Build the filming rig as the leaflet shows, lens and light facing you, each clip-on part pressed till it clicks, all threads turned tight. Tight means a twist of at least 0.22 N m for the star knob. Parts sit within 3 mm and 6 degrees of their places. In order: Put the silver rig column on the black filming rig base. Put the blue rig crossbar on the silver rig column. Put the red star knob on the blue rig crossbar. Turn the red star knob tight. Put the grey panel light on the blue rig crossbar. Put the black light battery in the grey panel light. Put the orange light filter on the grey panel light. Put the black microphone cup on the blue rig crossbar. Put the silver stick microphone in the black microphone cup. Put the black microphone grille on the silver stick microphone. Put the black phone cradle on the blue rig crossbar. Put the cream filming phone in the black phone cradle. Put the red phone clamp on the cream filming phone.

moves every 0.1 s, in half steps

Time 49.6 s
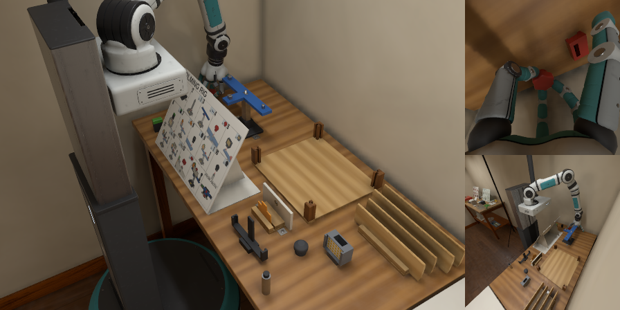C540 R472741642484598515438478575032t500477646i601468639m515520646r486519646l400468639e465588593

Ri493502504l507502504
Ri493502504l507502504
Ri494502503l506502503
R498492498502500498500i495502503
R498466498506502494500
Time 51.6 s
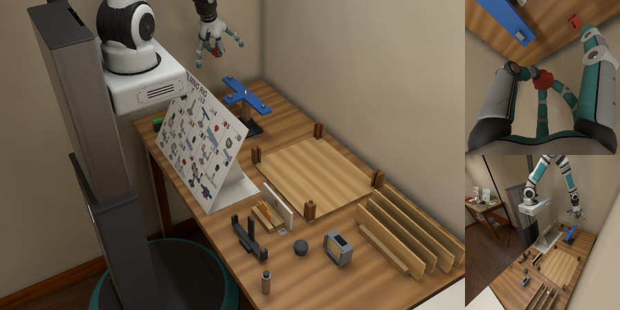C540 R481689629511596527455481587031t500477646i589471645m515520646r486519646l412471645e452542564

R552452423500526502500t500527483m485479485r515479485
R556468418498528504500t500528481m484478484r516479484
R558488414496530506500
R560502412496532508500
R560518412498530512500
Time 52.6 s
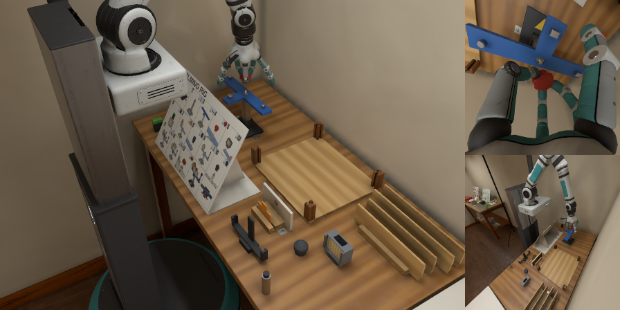C540 R506700594502598520502480598031t500477645i589471645m514520646r486519646l411471645e473545553

R498534496t500527482m484478484r516479484
hold
Rt500525484m486480486r515480486
Rt500520489m489484490r511485490l501500500
Rt500519489
hold
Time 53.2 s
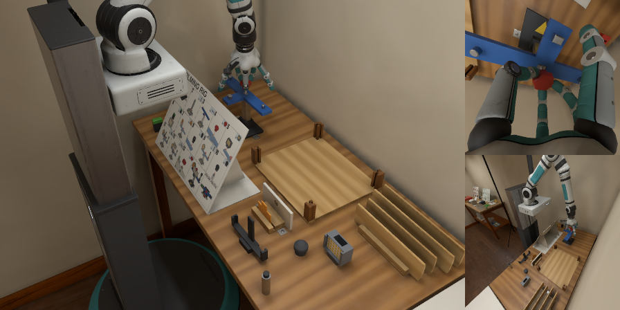C540 R506704594501598519502481598031t500477646i588471646m515520646r486519646l412471646e476548556

hold
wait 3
R498502498500500502500
R498506498
R500508498
R500508498
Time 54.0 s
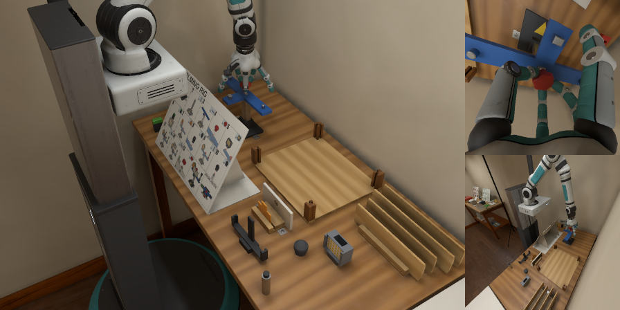C540 R505706594500598519503481598031t500477646i588471646m515520646r486519646l412471645e477550556

R500510498
R500510498
R500510496
R500506496
Rt501523487i501500499m487482489r513483489
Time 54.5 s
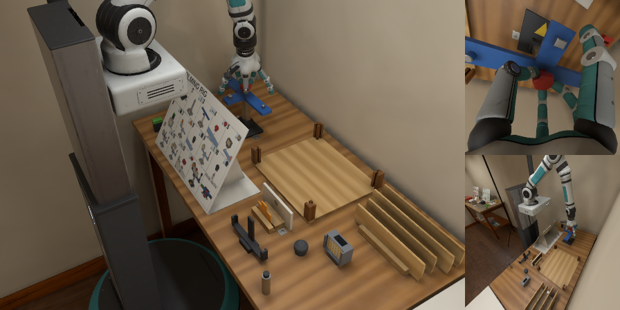C540 R505708594500598519502481598031t500477645i588471646m514520646r486519646l412471645e478551558

R500498498t501525484m485480486r514481486l499500500
hold
hold
Rt501525485
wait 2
Rt500513493m492489494r508490494
R500496498t500500499m500499500r500499500
Rt500499500m500501500r500501500
R498496498m500501500r500501500
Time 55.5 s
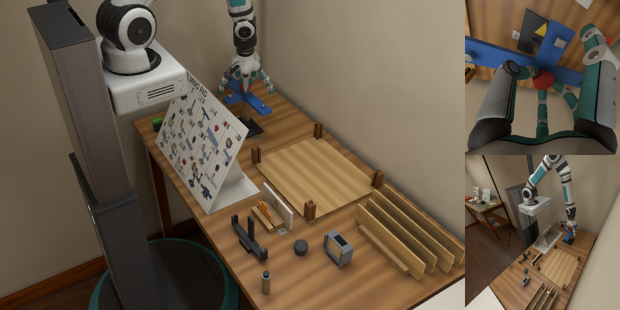C540 R505708594500598519502481598035t500475646i589471645m515521646r485520647l411471645e478551557

Rt500500499
Rt500500499m500501499r500501499
Rt500496499i502499499m503504499r497504499l498500499
Rt500493501i511496494m504505500r495506500l488496493
R500498496i513496492l487496492
Ri516495490m502502501l487496492
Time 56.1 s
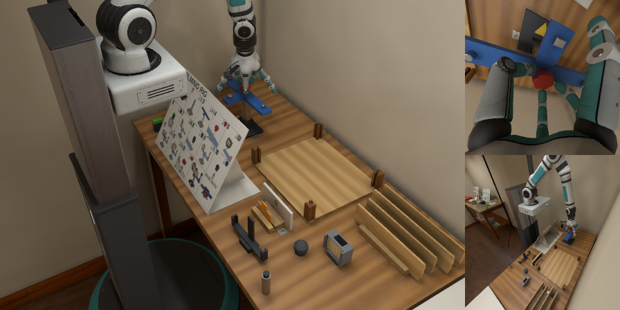C540 R505707594500598519502481598048t500468646i599468639m519526646r481526646l400468639e478551557

R498498498496498500500i514496490l488496491
R498500500490496500500i510497492l490497492
R498500502486496500500i506498495l495498495
R498500500484496500500l496499496
R498500500482494498500l496499496
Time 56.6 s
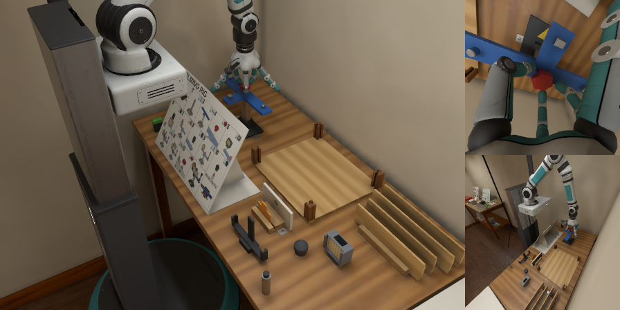C540 R505708595500600508499492600050t500467646i613464629m519527646r480527646l391465633e477552560

R498502498482492498500l496499496
R500502498488496500500
hold
R500498498
hold
Rt500501500m499499500r501499500
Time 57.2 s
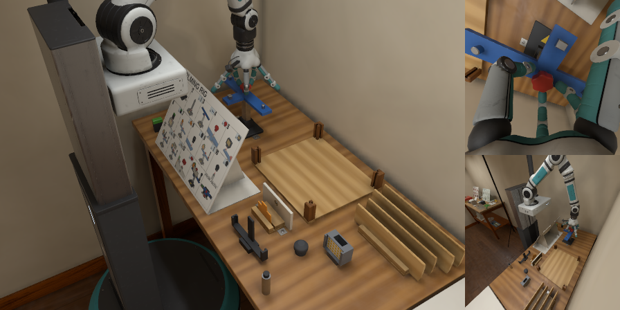C540 R505708595500600500496499600050t500467646i613464629m519527646r480527646l391465633e476553563

R498496498t500502500
R500496498500492500500t500510496i498500502m495493497r505493497l498499498
R500496496500456500500t500502500i500500499m499498500r501498500l496498496
R500498496500418498500t500505498i499500501m497496498r503496498l497499497
R498498498500400498500t500496502i501500499m502502501r499502501l496499496
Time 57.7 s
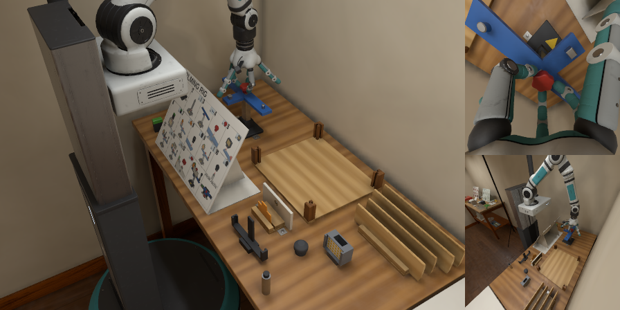C540 R505708594500600500455500590039t500474645i610464631m516522645r483522645l391465633e476553562

R498498498500398500500i503499497m501502501r499502501
R500498498500398500500m501502502l498499498
R500498496500398500500t500499501
R498498496500398500500
R498498498500398500500l496499496
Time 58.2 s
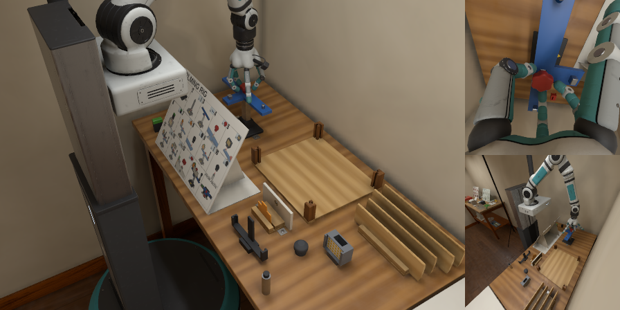C540 R505708594500600500401500514044t500470647i611464631m517524647r482524646l391465633e476553562

R500498498500396500500
R500498498500396500500
R500498496502420500500l498499498
R498498496502462500500
hold
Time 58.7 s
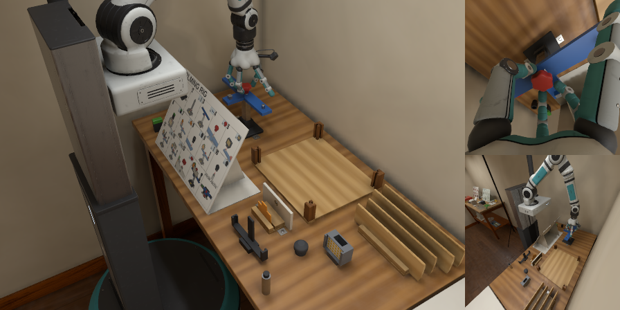C540 R505708594499600500414500449044t500470647i612464630m517524647r482524646l391465633e476553562

Rl496499496
R500498498
Rt500504500i501500499m498497500r502498500
Rt500505500m497495500r502497500
Rt500505500m497495500r503496500
R500500498500498500500t500505500i502499498m497495500r502496500
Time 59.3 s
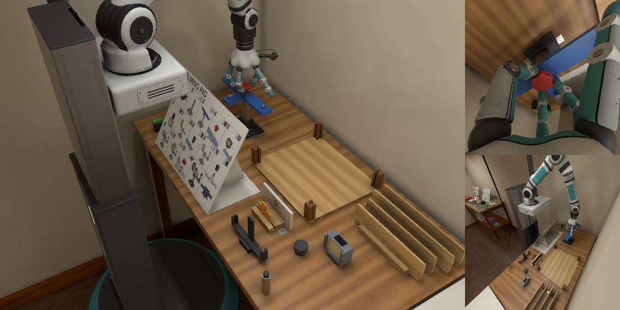C540 R505708595500600500414500450036t500474647i610464631m515521647r485521646l391465633e476553562

R500502498500522500500t500500499m499499499r503496500
R498500496500564500500t500503498m498497498r501499499
R498500496500594500500t500509496i499500501m494493496r503495497l498499498
R500500498500602500500t500515493i496502504m491490494r506491495l501500501
R500500498500602500500t500516492i493503506m491489493r507490494l504501504
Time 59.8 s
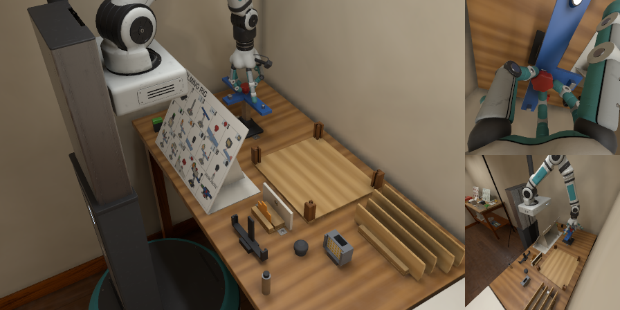C540 R505708595500600500402500517032t500476646i609465632m514520646r486520646l392465634e476553563

R498498498500602500500i492503506l506502504
R498498498500604500500t500514493i493502505m491488494l506502504
R498498498500604500500i494502504l506502504
R498498498500602500500i493502504l506502504
R500498498500602500500i493502504l507502504
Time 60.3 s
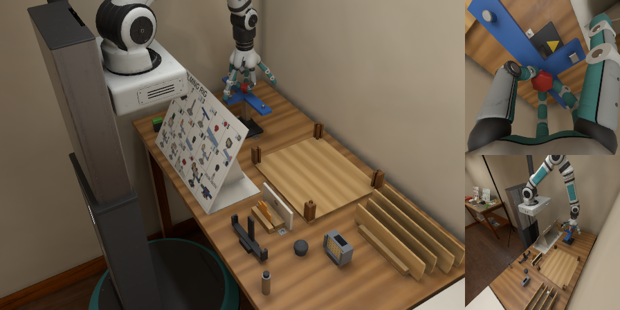C540 R505708595500600500459500591032t500476646i598468640m514519647r486520646l402468641e476553563

R500498498500602500500i493502504r507491495l507502504
R500498496500604500500i493502504l506502503
R500498496502604500500i494502503l505502503
R500498498502602500500
R500498498500602500500
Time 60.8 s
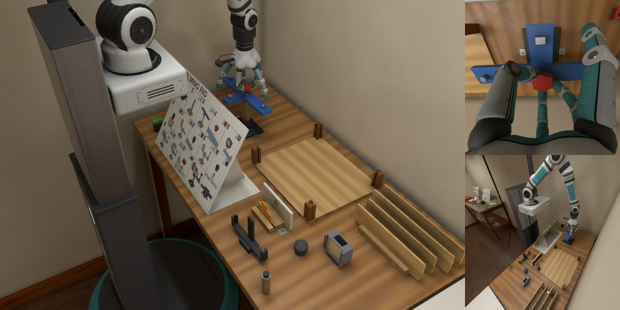C540 R505708595500600500553500585032t500476646i590471645m514519647r486520646l410471645e476553563

R500498498500602500500
R498498496500602500500
R500498496500604500500
R500498498500604500500
R498498496500602500500
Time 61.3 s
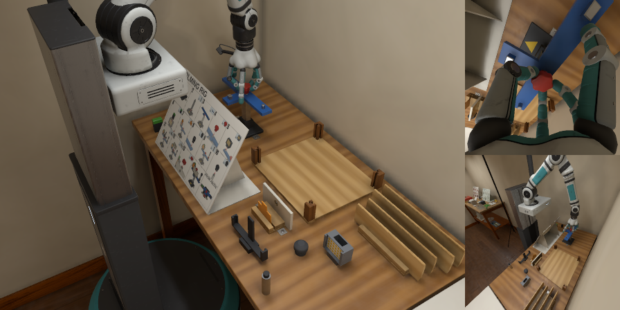C540 R505708595500600500600500503032t500476646i589471645m514519647r486520646l410471645e476553563

R498498496502602500500
R500498496502602500500
R500498496500602502500
R498498498500604502500
R498498498500604500500
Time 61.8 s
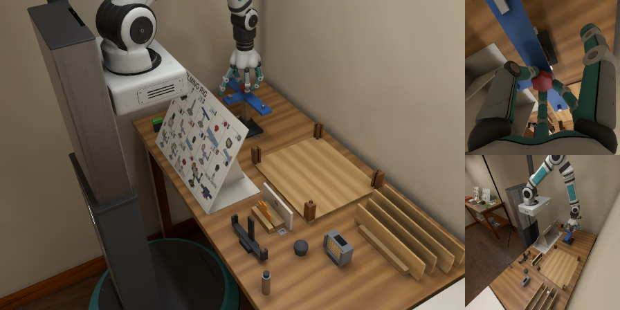C540 R505708595500600500559500419032t500476646i589471645m514519647r486520646l410471645e476553563

R498498496500602500500
R498498496500602500500
R500498498500602500500
R500498498500602500500
R498498496500594500500
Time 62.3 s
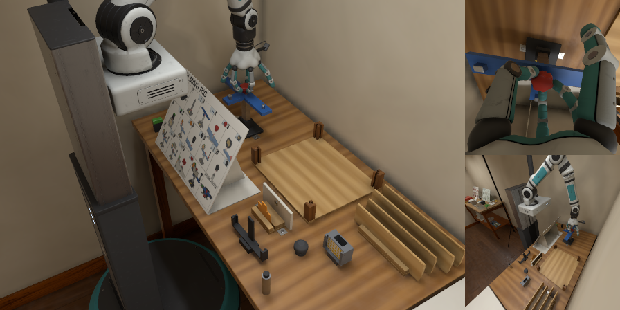C540 R505708595500600500467500406032t500476646i589471645m514519647r486520646l410471645e476553563

R498498496500556500500
R498498498502518500500
hold
R500498496500500500500t500510496i499500500m493491495r504494497l501500500
Rt500511495m492490494r504493496
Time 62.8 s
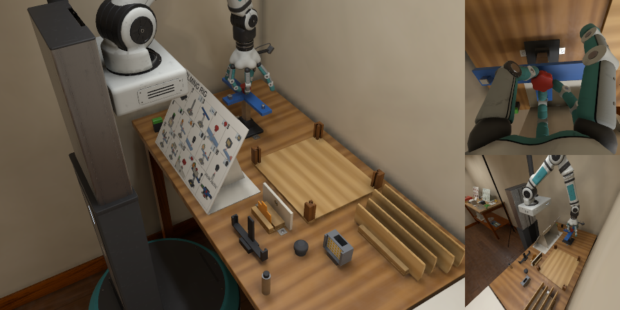C540 R505708594500600500452500412032t500476646i589471645m514519647r486520646l411471645e476553563

R498498498t500510496m493492495r504494497
Rt500507497m495494497r503496498
Rt500502499m499498499r501499499
R500496498500490500500t500499500m500501500r500501500
R500496498500452500500
R500498498500416500500t500499500m500501500r499501500
R498498498500400500500m501500500
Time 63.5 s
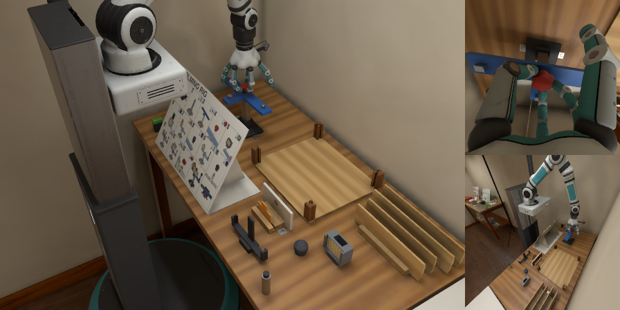C540 R505708595500600500484500401036t500474647i588471645m514521647r485521646l411471645e476553563

R498498498500398500500t500497500i502500499m503502500r498503500l498500499
R500498496500396500500m504503499
R500498496502396500500m503502499r499501500
R500498496502398500500t500499500i511496494m501502500r500501500l490496494
R500498498500398500500i515495491m500501500r500501500l484495490
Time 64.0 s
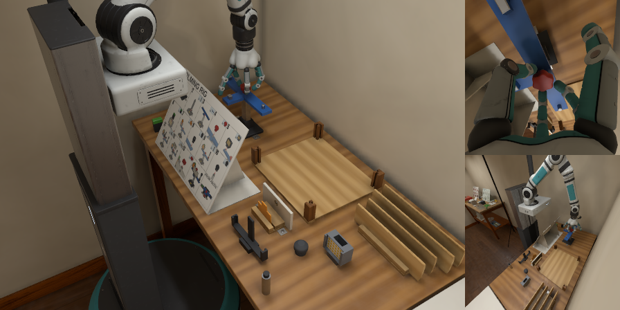C540 R505708594500600500573500432043t500471647i592470643m518524646r483523646l408470643e476553562

R500498498500396500500l485495490
R500500498500396500500t500499500i512496491r499501501l487496491
R500500496500398500500i509497493
R498498498500398500500i507498494l495498496
R498498498500398500500i504499497l498499498
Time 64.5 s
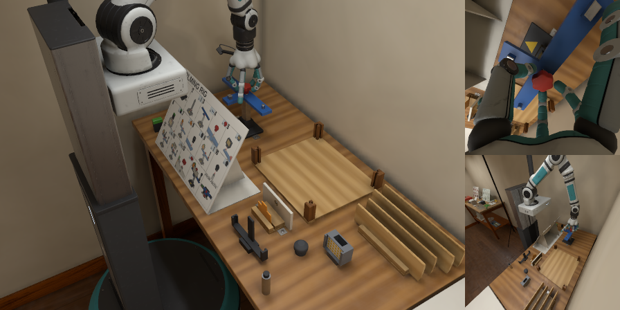C540 R505708595500600500597500523045t500470647i610464631m518524647r482525647l389464631e476553563

R500498498500398500500
R500498496500398500500
R500498496500396500500l498499498
R498498498500396500500
R498498498500398498500
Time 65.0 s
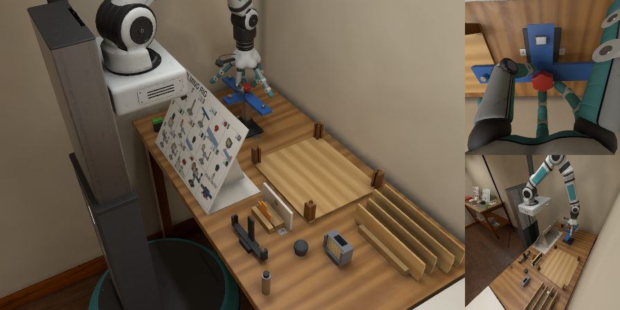C540 R505708595500600500535500594045t500470647i613464629m518524647r482525647l388463630e476553563

R500498498500398498500l499500499
R500498498500398500500
R500498496500398500500
R498498496500398500500
R498498498500396500500
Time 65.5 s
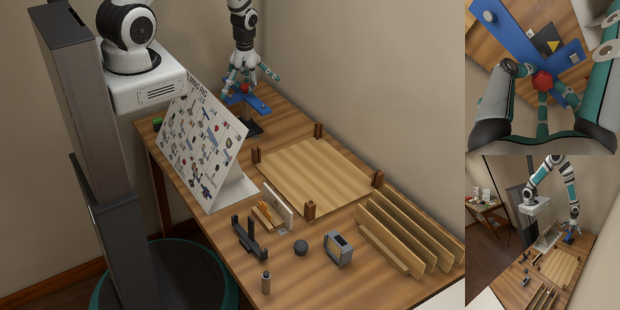C540 R505708594500600500442500582045t500470647i613464629m518524647r482525647l389464631e476553563

R500498498500396500500l498499498
R500498498500398500500
R500498496500398500500
R498498496500398500500
R498498498500398500500
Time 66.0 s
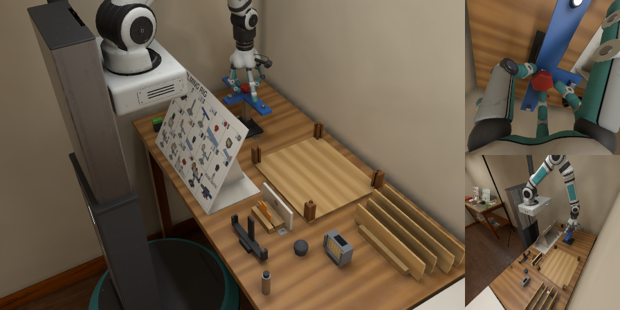C540 R505708594500600500400500497045t500470647i613464629m518524647r482525647l387463629e476553563

R500498498502398500500
R500498498502428500500
R500498496500470500500
hold
hold
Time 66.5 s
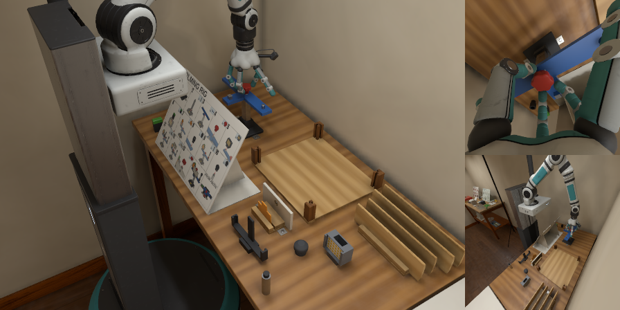C540 R505708595500600500415500448045t500470647i613464629m518524647r482525647l387463629e476553563

Rt500501500r501499500
Rt500505500m498497500r503496500
Rt500506500m497496500r503495500
R498500498500506500500t500506500r503495500
R498500498500542500500t500504500m497496500r503496500
R498500496500582500500t500503498m499499499r502497498
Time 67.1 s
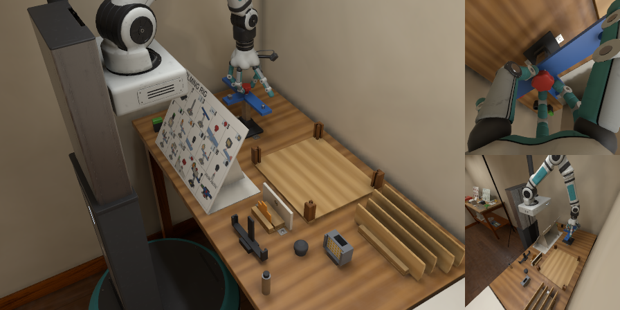C540 R505708595500600500409500460035t500475647i613464629m515521647r486521648l387463629e476553563

R500500496500600500500t500508496i497501503m496495497r504494496l502501502
R500500496500602500500t500513493i494502505m494492495r506490494l506502505
R498498496500602500500t500515493m493491495r507489494l507503506
R498498496500602500500t500515493i494502505m493490495r507488494l506502505
R498498496500604500500i494502505l506502505
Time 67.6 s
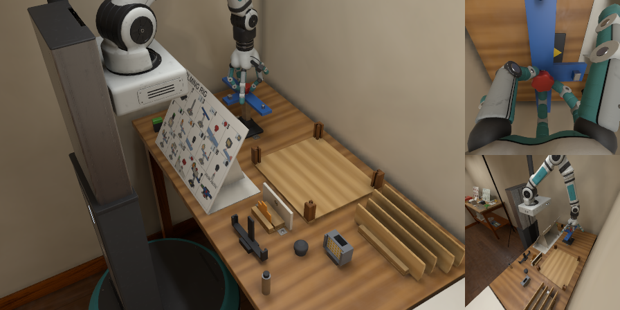C540 R505709595500600500414500552032t500477646i607466635m514520646r486520646l394466635e476553563

R498498498500604500500i494502505l506502505
R498498498500602500500i494502504l506502504
R498498498500602500500i494502504l506502504
R498498498502602500500
R500498498502604500500i495501503l505502503
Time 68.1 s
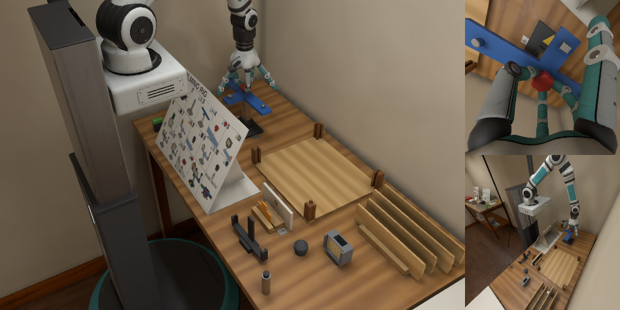C540 R505709595500600500495500600032t500477646i598469641m514520646r486520646l402468641e476553563

R500498498500604500500
R500498498500602500500
R498498498500602500500i498501501l503501501
R500498498502604500500
R500498498502604500500i498501501l503501501
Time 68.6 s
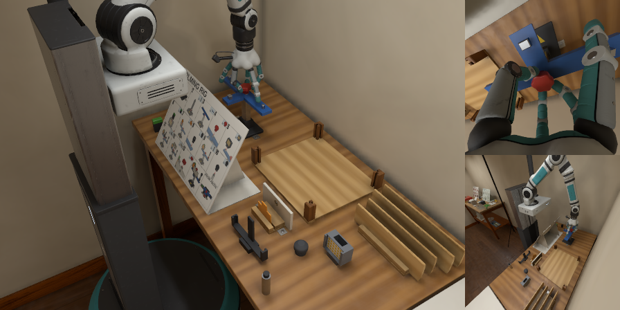C540 R505709595500600500580500560032t500477646i594470643m514520646r486520647l407470644e476553563

R500498498500602500500i498501501l504501502
R500498498500602500500
R500498498502602500500
R500498496502604500500i498500501
R500498498500604500500
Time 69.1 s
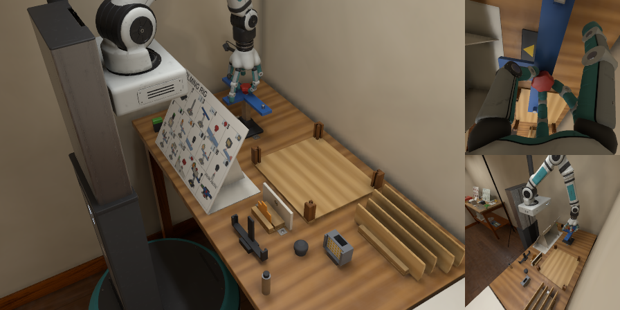C540 R505709595500600500594500467032t500477646i592471644m515520646r486520647l411471645e476553563

R500498498500602500500
R500498498500602500500
R500498496500604500500
R498498496500604500500
R498496498502602500500
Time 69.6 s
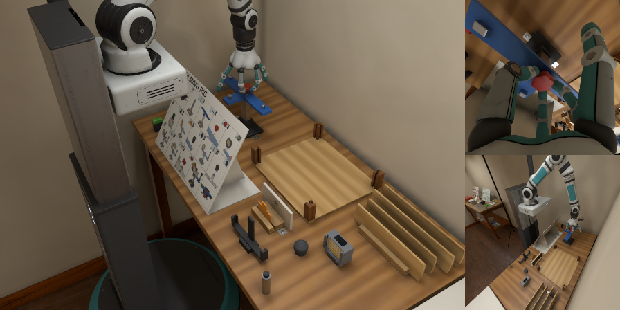C540 R505709595500600500525500403032t500477646i590470645m515520646r486520647l411471645e476554563

R500496496500602500500
R500498496500602500500
R498498498500576500500
R500496496500534500500
hold
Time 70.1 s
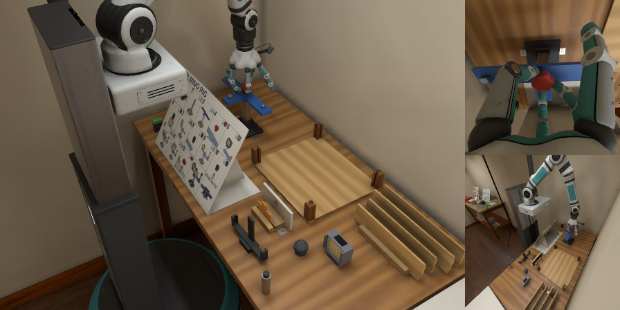C540 R505709595500600500454500411032t500476647i590470645m514519646r486520647l411471645e476554563

Rt500512494m494493496r505490495
Rt500513493m493492495r506489494
Rt500507497m497496498r503495498
Rt500501500m501500500r501500500
R498496498t500499500r500501500
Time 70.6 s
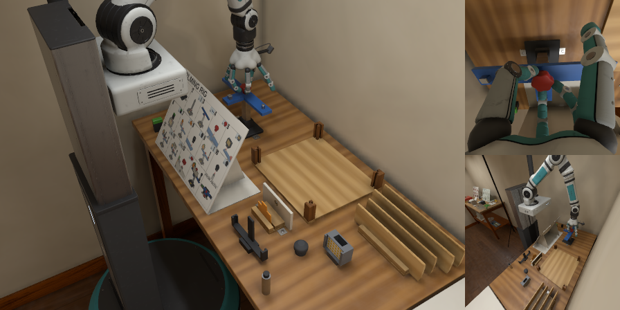C540 R505708595500600500454500411034t500475647i590470645m515520646r485520647l411471645e476553563

Rm501500500
Rt500500499m500501499r500501499
Rt500499500m501501500r499501500
Rt500496500m502503500r497503500
Rr498503500
Ri507498496l492497496
Ri513496492r499501500l485495492
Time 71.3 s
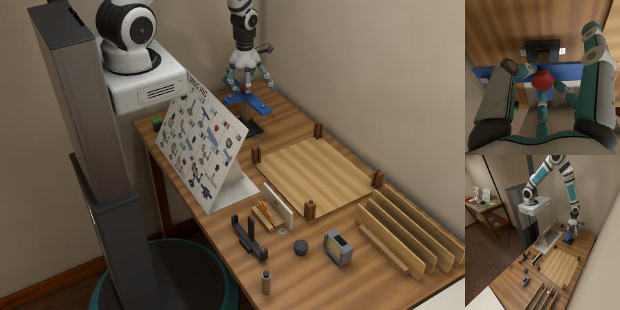C540 R505708595500600500454500411043t500470647i594469643m517524646r483524647l407470644e476553563

R500498496500474500500i513496492l485495491
R500498496500432500500i513496491l489496492
R500498498500406500500i511497491
R500498498500398500500l495498496
R498498498500398500500i504499496
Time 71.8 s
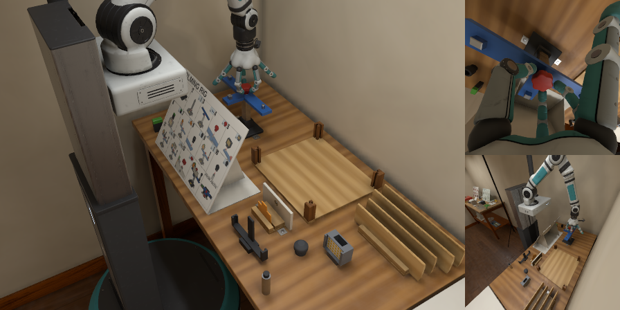C540 R505708595500600500524500403043t500470647i609465633m517524646r482524647l395465636e476553563

R498498496502398500500i502499498
R500498496502398500500l496499496
R500498498500398500500l496499496
R500500498500398500500i504499496
R498500498500398500500l498499498
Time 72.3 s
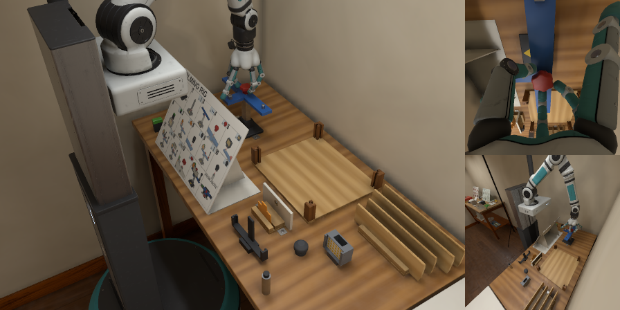C540 R505709595500600500594500465043t500470647i609465633m517524646r482524647l392465634e476553563

R500498496500398500500
R500496496500398500500
R500498498500398500500
R498498498500398500500l497500498
R498498498500398500500
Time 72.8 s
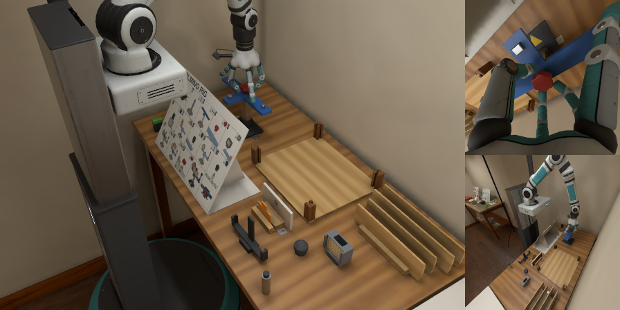C540 R505708595500600500581500558043t500470647i609465633m517524646r482524647l392465634e476553563

R500498498502398500500l496499497
R500498498502396500500l496499496
R500498496500396500500l497499497
R500498496500398498500l497499497
R498498498500398498500
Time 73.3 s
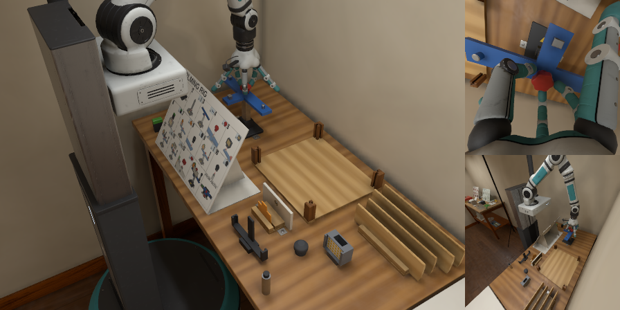C540 R505708594500600500497500600043t500470647i609465633m517524646r482524647l390464632e476553563

R498498498500398500500l496499496
R500498498500398500500
R500498496500398500500l497499497
R500498496500398500500
R500498498500398500500
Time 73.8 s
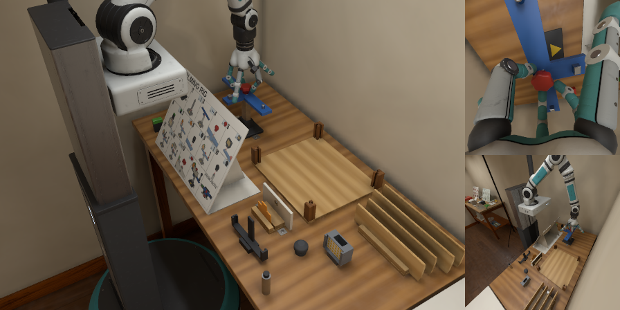C540 R505708594500600500416500554043t500470647i609465633m517524646r482524647l389464631e476553563

R498498498500398498500
R498498498500398498500
R498498496500398500500
R500498496500398500500
R500500498500410500500
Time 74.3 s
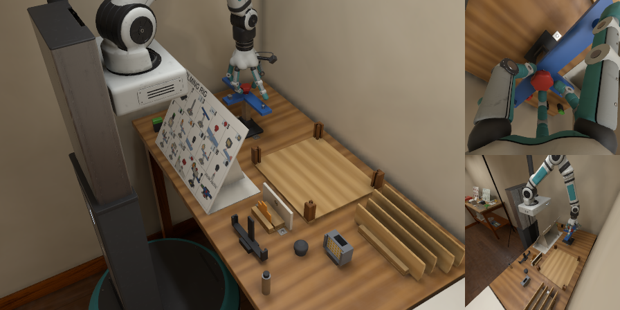C540 R505708594500600500408500461043t500470647i609465633m517524646r482524647l389464631e476553563

R500498498500450500500
hold
hold
R498498498502500500500t500502500i504498496r501499500l498499498
Rt500505500m498497500r503496500
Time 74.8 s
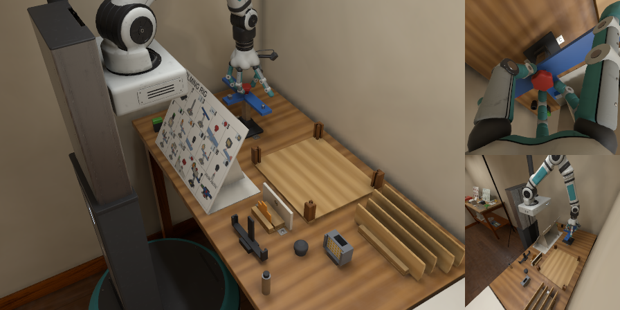C540 R505708595500600500414500449042t500471647i609465633m517524646r483523647l388464630e476553563

R500498496500500500500t500506500m497497500
Rt500506500m497497501r503496500l499500499
Rt500501499m497496500r503497499
Rt500505498m499498499
Rt500510495i499500500m496494496r505493496l502500502
Rt500516492i496501503m494491494r507490494l505501504
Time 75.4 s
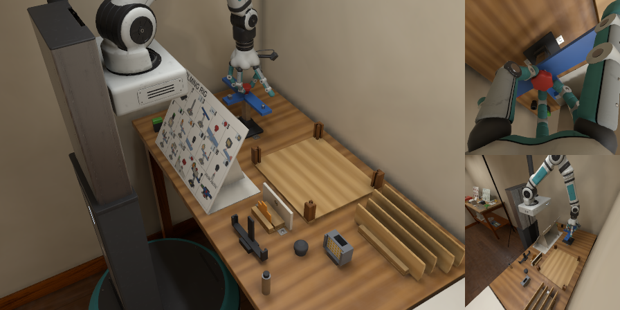C540 R505708595500600500414500449033t500476647i610464632m515520646r485520647l389464631e476553563

Rt500516492i494502505m493491494r508489493l507502506
R498498498i495502504r508489494l506502505
R498500498500502500500t500511495i497501502m496494497r505492496l506502505
R498500496500530500500l505502504
R498500496500572500500m495494497
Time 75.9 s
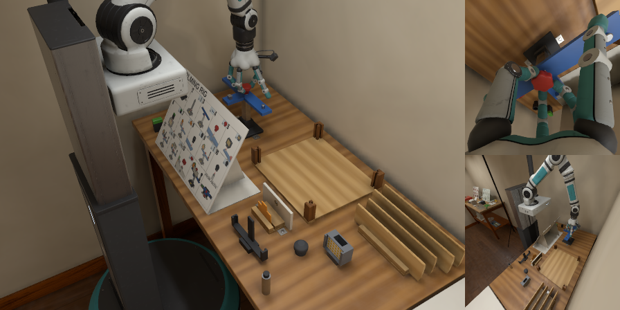C540 R505708595500600500410500457032t500477646i598468641m515519646r486520646l398467638e476553563

R498500496500596500500t500513494i502500499m494493496r506490495
R498500496500602500500t500515493m493492495r507489494
R498500498500602500500t500516492m493491495r507488494l501500501
R498500498500602502500
R498500496502602502500
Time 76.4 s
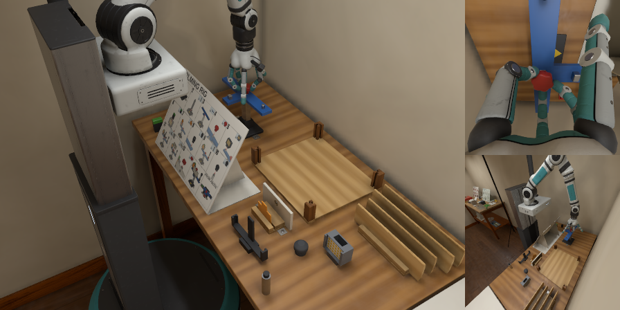C540 R505709595500600500412500548032t500477646i600468640m514519646r486519646l400468640e476554563

R498500496500602500500
R498500498500602500500
R498500498500604500500
R500500498500604500500
R500500498500602500500
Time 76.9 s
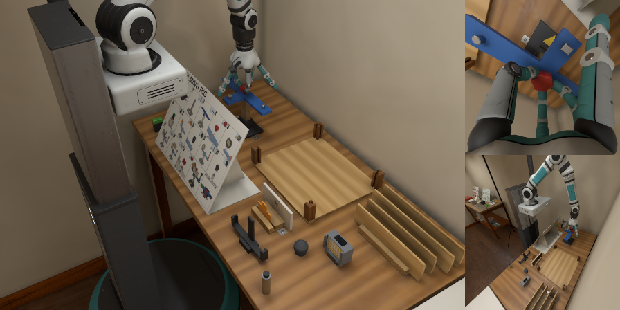C540 R505709595500600500491500600032t500477646i600468640m514520646r486520646l401468640e476554563

R500500498502602500500
R500500498502602500500
R500500498500602502500
R500500498500602502500
R500500498500602500500
